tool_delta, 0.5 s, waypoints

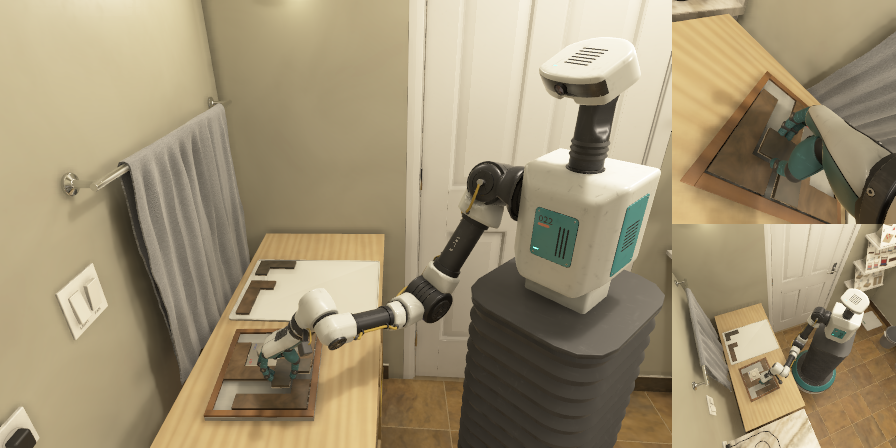R -179 808 799, 1 100 4, -100 1 7, 37, tips 15 21 124, 23 73 125, 6 74 125, -10 42 56, -22 42 51. Base. Camera 861, -3 45 89, 100 6 0

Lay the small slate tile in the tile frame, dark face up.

R499500513499499501485t502536487i498480494m500481494r500501500l500500500 B500500500
